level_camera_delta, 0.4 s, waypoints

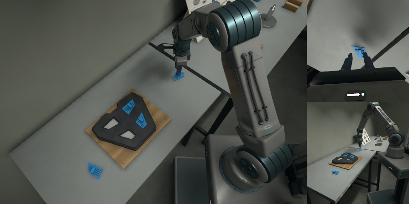R 115 777 626, 1 100 -1, -7 1 100, 34. Base. Camera 843, 0 87 50, 100 1 0

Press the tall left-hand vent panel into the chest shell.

R509510508500498500500 B500500500
